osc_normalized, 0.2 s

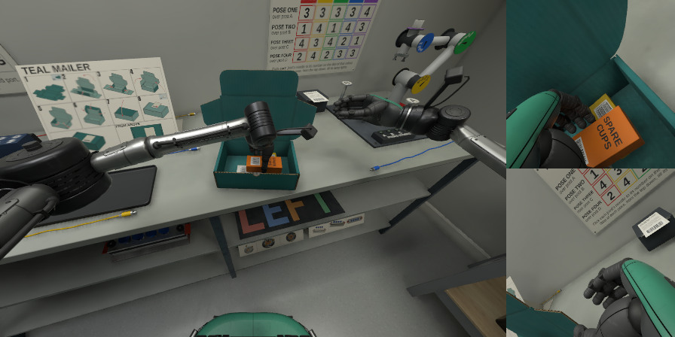R 618 -250 190, 5 98 -18, 100 -5 -1, 35, tips 14 22 124, 21 72 126, 4 71 125, -12 72 121, -28 74 109. L 552 -35 49, 0 0 -100, -100 6 0, 60, tips 16 -9 125, 21 -83 125, 4 -84 126, -13 -84 121, -27 -86 109. Base. Head 0 36. Camera 162 0 414, 70 0 -71, 0 -100 0

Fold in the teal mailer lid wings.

[0.000, 0.000, 0.000, 0.000, 0.000, 0.000, 0.29, 0.000, 0.000, 0.000, 0.000, 0.000, 0.000, 0.000, 0.000, 0.000, 0.000, 0.000, 0.000, 0.000, 0.000, 0.000, 0.007, 0.004, 0.241, 0.000, -0.013, 0.000, -0.19, -0.001, -0.020, 0.000, 0.000, 0.016, 0.000, 0.000, 0.016, 0.000, 0.000, 0.016, 0.000, -0.001, 0.012, 0.000, 0.000, 0.000, 0.000, 0.000, 0.000]
